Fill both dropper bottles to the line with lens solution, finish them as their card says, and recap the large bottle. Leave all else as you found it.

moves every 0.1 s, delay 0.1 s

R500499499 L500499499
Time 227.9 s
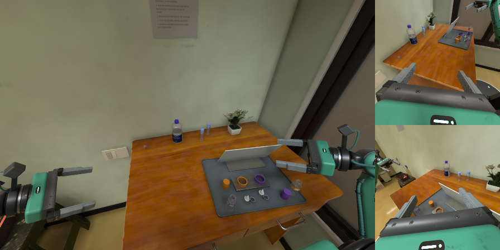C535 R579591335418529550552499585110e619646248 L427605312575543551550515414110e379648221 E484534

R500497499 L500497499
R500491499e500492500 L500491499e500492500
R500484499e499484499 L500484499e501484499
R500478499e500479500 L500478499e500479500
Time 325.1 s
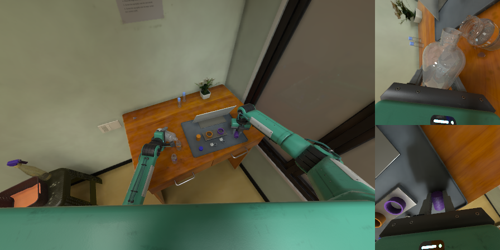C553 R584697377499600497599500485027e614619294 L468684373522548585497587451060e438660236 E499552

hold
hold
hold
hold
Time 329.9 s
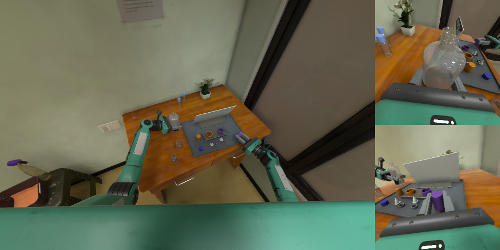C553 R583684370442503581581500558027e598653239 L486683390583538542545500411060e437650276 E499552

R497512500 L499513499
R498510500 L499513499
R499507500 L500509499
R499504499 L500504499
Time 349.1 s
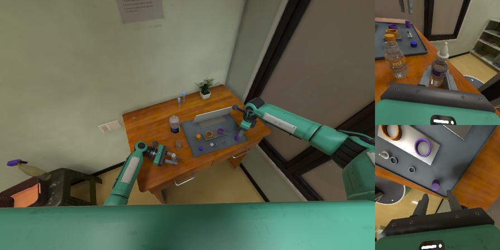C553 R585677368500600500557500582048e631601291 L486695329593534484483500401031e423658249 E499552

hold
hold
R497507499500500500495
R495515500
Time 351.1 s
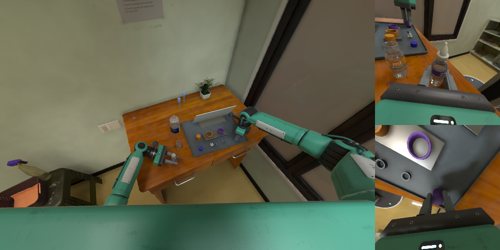C553 R583692369500600500557500582027e626608292 L486695329593534484483500401031e423658249 E499552

R499494500
R499488499
R498480498500498500500
R494476496500494500500
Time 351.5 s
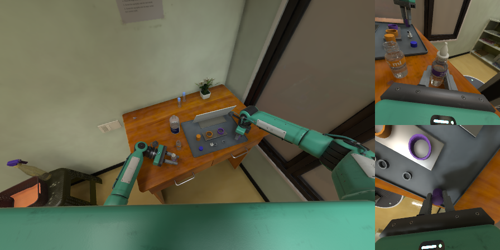C553 R582689368500600500557500582027e628606292 L486695329593534484483500401031e423658249 E499552

R478478491500482500500
R462483485500470500500
R454486482500463500500
R453488481499461500500
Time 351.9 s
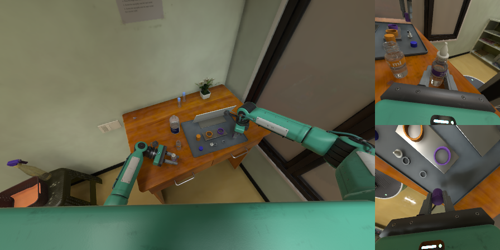C553 R573681365500600501533499594027e628604294 L486695330593534484483500401031e423658249 E499552

R453487482499461500500
R453487481500461500500
R453487481500461501500
R453488481499461500500
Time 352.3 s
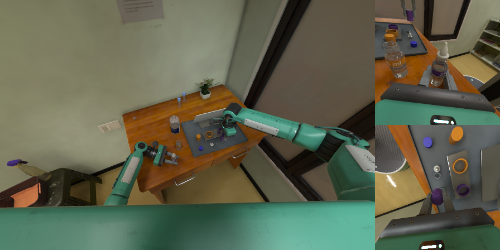C553 R553676358500600500474500597027e622603300 L486695329593534484483500401031e424658249 E499552

R453487482500461500500
R453488481500461500500
R453488481499461500500
R453487481499461500500
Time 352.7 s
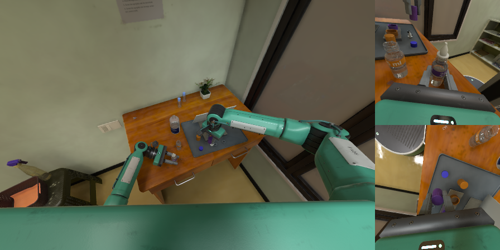C553 R532671350500600500424500565027e612602308 L486695329593534484483500401031e424658249 E499552

R453487481500461501500
R454488481500461501500
R454488481500461500500
R453487482500461500500
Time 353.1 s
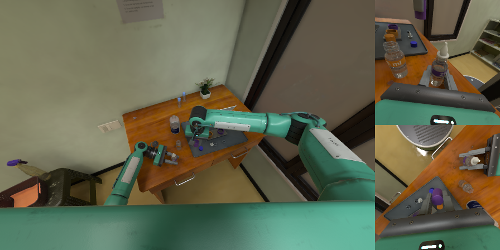C553 R511666342500600500400500510027e598600317 L487695329593534484483500401031e424658249 E499552

R453487481499461500500
R455489482499463500500
R464495486500470500500
R475502489500479501500
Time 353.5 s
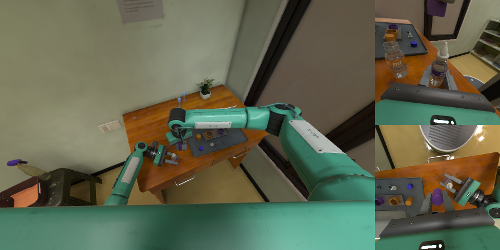C553 R490661335500600499412500452027e580596324 L487695329593534484483500401031e424658249 E499552

R488508494500489501500
R497511498
R501509499
R501506499500500500500
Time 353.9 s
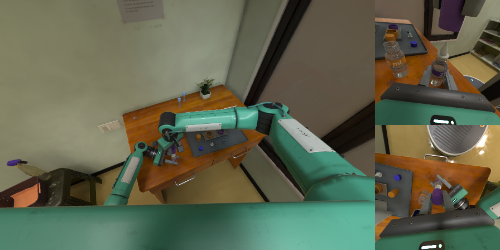C553 R483665332500600499424500436027e574597325 L487695329593534484483500401031e424658249 E499552

hold
R500501499
hold
hold
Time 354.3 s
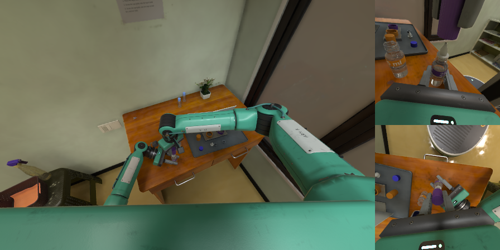C553 R483666332500600499424500435027e573597325 L487695329593534484483500401031e424658249 E499552

hold
hold
hold
R502500500
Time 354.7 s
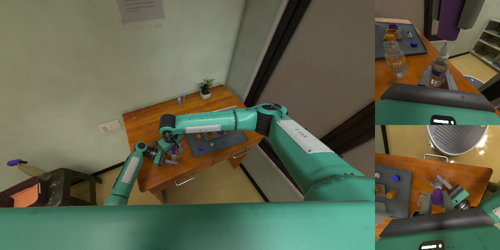C553 R483666332500600499424500435027e573597325 L487695329593534484483500401031e424658249 E499552

hold
hold
hold
hold
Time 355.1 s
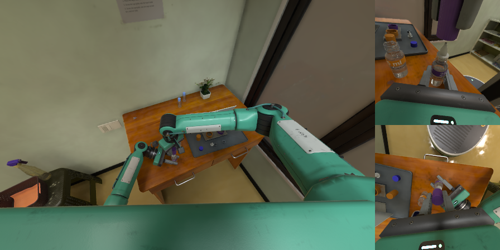C553 R483666332500600499424500435027e574597325 L487695329593534484483500401031e424658249 E499552

hold
hold
R500499499
R499500498
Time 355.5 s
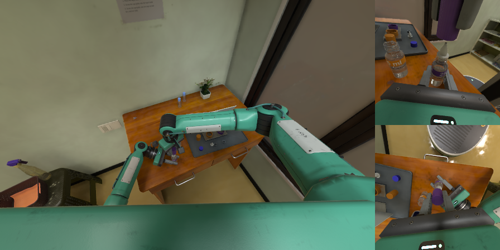C553 R483666332500600499424500435027e574597325 L487695329593534484483500401031e424658249 E499552

R499501498
R499502498
R499507498
R500513499
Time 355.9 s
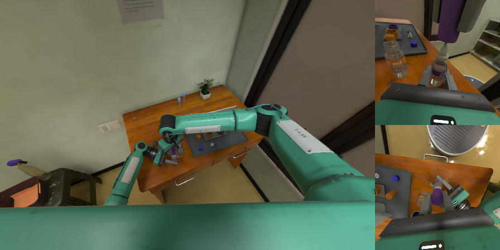C553 R483667332500600499424500435027e573598325 L487695329593534484483500401031e424658249 E499552

R500514499
R500512499
R500509499e499508496
R500506499
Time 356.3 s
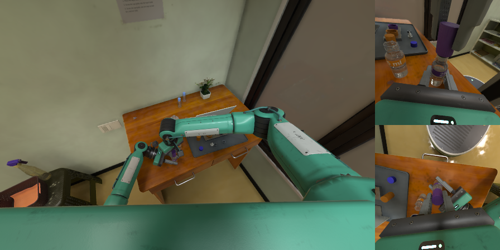C553 R482674332500600499424500436027e572601323 L487695329593534484483500401031e424658249 E499552

R501504499
R501502499
hold
hold
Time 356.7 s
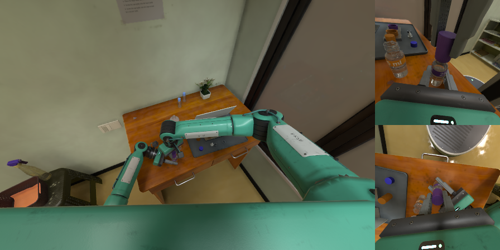C553 R482675332500600499424500435027e572602323 L487695329593534484483500401031e424658249 E499552

hold
hold
R500502499
R500503499500502500500
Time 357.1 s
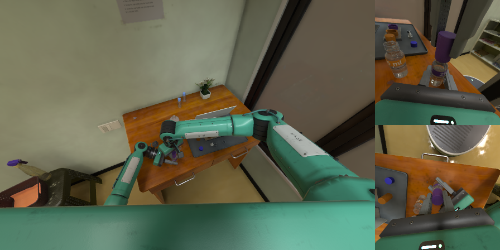C553 R483675332500600499424500435027e572602323 L487695329593534484483500401031e424658249 E499552

R500503499500511500500
R500501499500523500504
R500502499501537500500
R500502499501548500500
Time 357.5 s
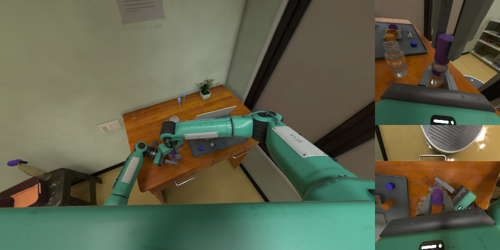C553 R482676332500600499413500450027e572604322 L487695329593533484483500401031e424658249 E499552

R500502499500553500500e502521489
R500502500500553500500
R500501499501553500500
R500501499501554500500e499521486
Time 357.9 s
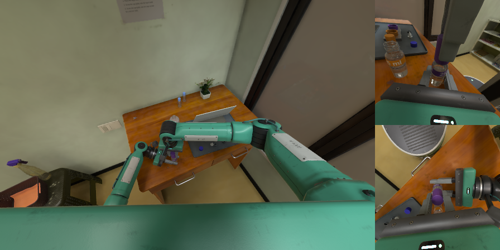C553 R482676332500600499406500533027e573613317 L487695330593533484483500401031e424658249 E499552

R500501499500554500500
R500501500500554500500
R500501500500554500500
R500501499500554500500e495522483
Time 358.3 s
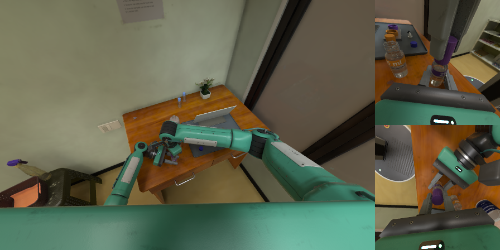C553 R482677332499600500459500591027e572622311 L487695330593533484483500401031e424658249 E499552

R500501499500554500500
R500501499500553500500
R500501499500553500500e494514487
R500501499499554500500e496508493
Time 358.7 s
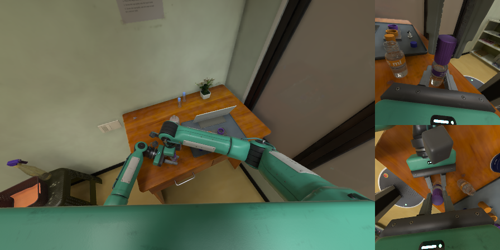C553 R482677332500600501528499596027e570629305 L486695329593533484483500401031e424658249 E499552

R500501499499554500500e498503498
R500501499499554500500e499499501
R500501499499554500500e500498502 L501500500501500501500
R500501498500553500500e499502498
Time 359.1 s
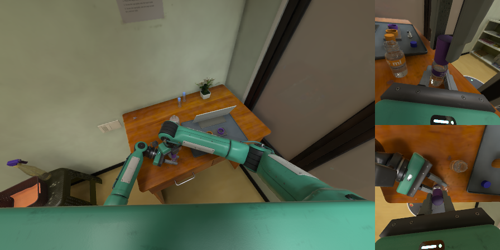C552 R482677333500600501593499536027e569630304 L486695329593533484483499401031e424658249 E499552

R500501498500553500500e499502498
R500501498499554501500e499500500
R500501498499554501500e499500500
R500501498499552501500e499500500
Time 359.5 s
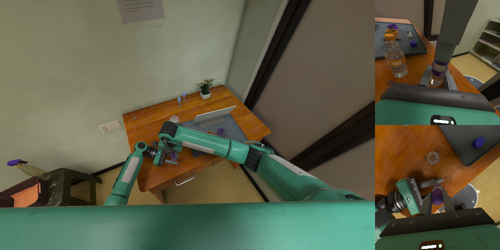C552 R483677333501600501590500457027e569630304 L486695330593534484483499401031e424658249 E499552

R499501498499542501500e499501499
R499501498499530500500e500498502
R499501498500517500500
R499501499499506501512
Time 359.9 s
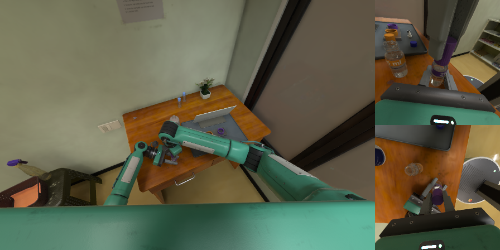C552 R483677333501600501556500417027e569630304 L486695330593534484483500401031e424658249 E499552

hold
R500500499
hold
R501499499500498500500
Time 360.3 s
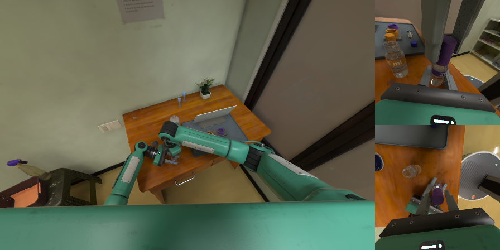C553 R483677332500600500552500414039e569630304 L487695330593534484483500401031e424658249 E499552

R500499499500489500500
R500499499500477500500
R501499500500463500500
R501500500500452500500
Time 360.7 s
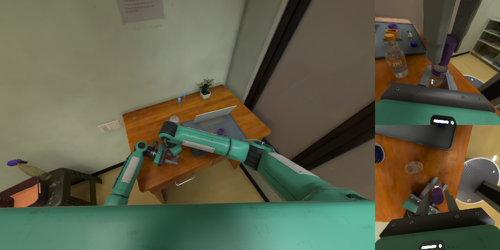C553 R482677332500600500566499425039e570628306 L487695330593534484483500401031e424658249 E499552

R501500500500448500500
R501499499500447500500
R500499499499447501500
R500499499499447500500
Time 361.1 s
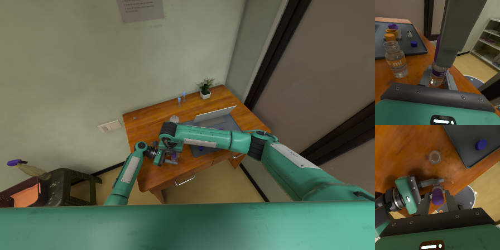C553 R482677332501600500600499502039e572617314 L487695330593534484483500401031e424658249 E499552

R500499499500447500500
R500499499500447501500
R501499499499447500500
R501499499499447500500
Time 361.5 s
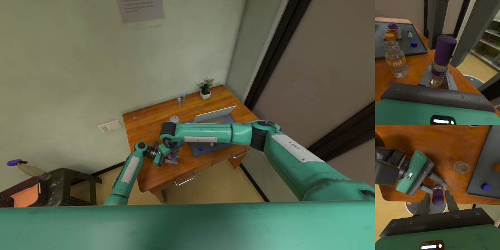C553 R482677332500600501567500574039e572609320 L487695330593534484483500401031e424658249 E499552

R500499499499448500500
R500500499500448500500
R500499499500447500500
R501499499499447500500
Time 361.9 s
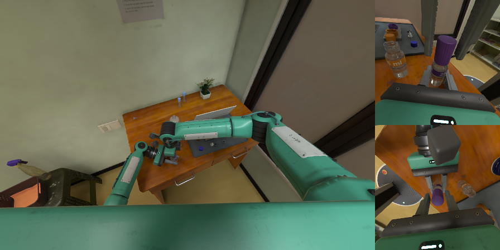C553 R482678332500600500503500600039e572603323 L487695330593534484483500401031e424658249 E499552

R502499499499447500500
R502500499499447500500
R501499499499447500500
R501499499499447500494
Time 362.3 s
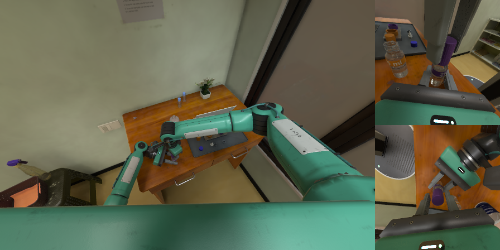C553 R482677332500600500430500571039e570596326 L487695330593534484483500401031e424658249 E499552

R501499499499447500500
R501499499500447500500
R501499499500447500500
R501499499499449500500
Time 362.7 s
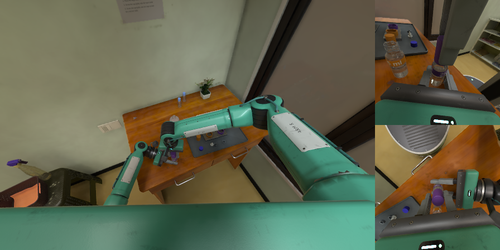C553 R482677332500600500401500487033e568588329 L487695330593534484483500401031e424658249 E499552

R501500499499458500500
R501499500500470500493
R501499499500484500500
R501499499500495500493
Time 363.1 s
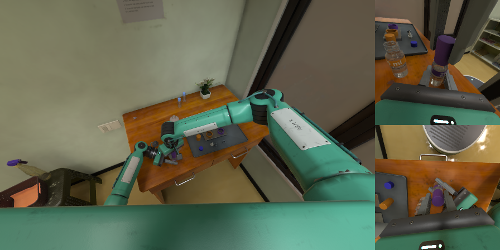C553 R482677332500600500421500439028e567585329 L487695330593534484483500401031e424658249 E499552

hold
R500499499500501500493
R500499500500501500504
hold
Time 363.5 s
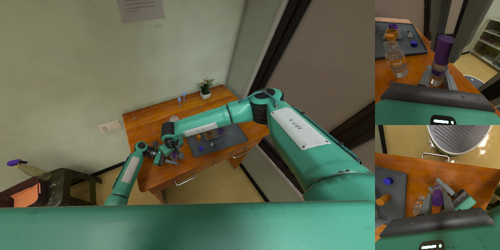C553 R482677332500600500424500436027e567585330 L487695330593534484483500401031e424658249 E499552

hold
R501499499
hold
hold
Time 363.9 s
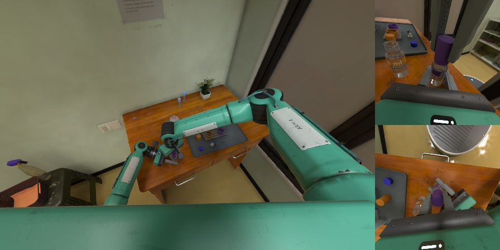C553 R482677332500600500423500436027e567585330 L487695330593534484483500401031e424658249 E499552

R500499499500511500500
R500499499500524500500
R500499499500537500500
R500499499501548500500
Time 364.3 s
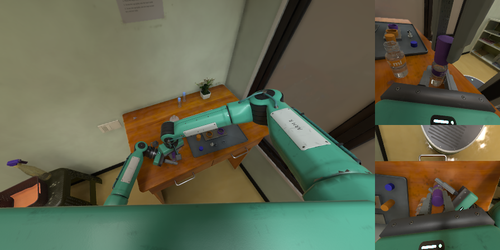C553 R482677332500600499410500457027e567588329 L487695330593534484483500401031e424658249 E499552

R500499499501552500500
R500499500501553500500
R500499500501553500500
R500499500501553500500
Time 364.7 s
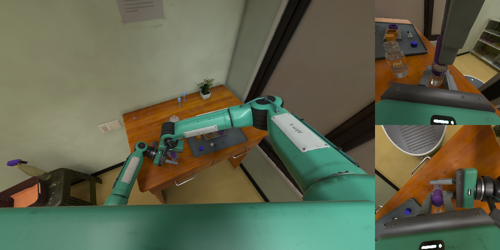C553 R482678332500600499406500534027e570593327 L487695330593534484483500401031e424658249 E499552

R501499500501553500500
R501499500501553499500
R501499500501553499500
R501499500501553499500
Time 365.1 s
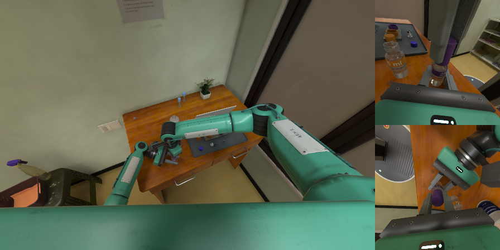C553 R482678332499600499451500587027e571598325 L487695329593534484483500401031e424658249 E499552

R501499499501553499500
R500499499500553499500
R500499499500553499500
R501499499500553500500
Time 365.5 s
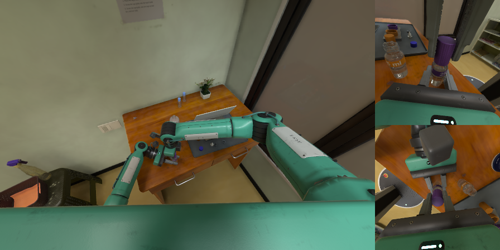C553 R482678332499600500539500592027e572607320 L487695329593534484483500402031e424658249 E499552

R501498499501553500500
R500498498500553499500
R500498498500553499500
R500498498500553500500
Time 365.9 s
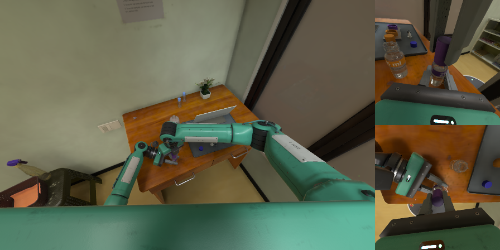C553 R482678333500600501589500545027e573613317 L487695329593534484483500402031e424658249 E499552

R500498498500553500500
R500498498500553500500
R500498498500553500500
R499498498500551500500
